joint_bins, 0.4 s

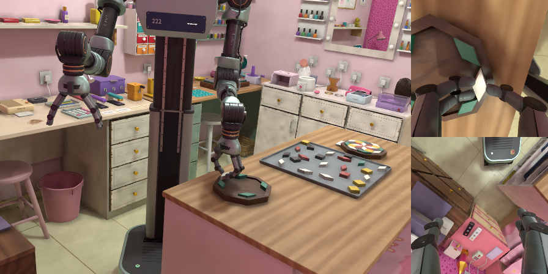R joints 29 7 85 7 -114 -91, 552 -283 241, 0 0 -100, 0 100 0, 126, tips 0 -75 146, 12 74 147, -12 74 147. L joints 3 -4 83 -4 -86 48, 432 211 36, 0 0 -100, -68 -74 0, 16, tips 0 19 129, 12 -15 131, -12 -15 131. Torso joints 931. Base. Camera 1719 21 629, -94 8 -33, 5 100 8

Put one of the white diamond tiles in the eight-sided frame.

128 128 128 128 128 128 255 128 128 128 128 128 128 128 128 128 128 127 124 127 132 128 3 128 128 128 128 128 128 128 128 128 128 128 128 128
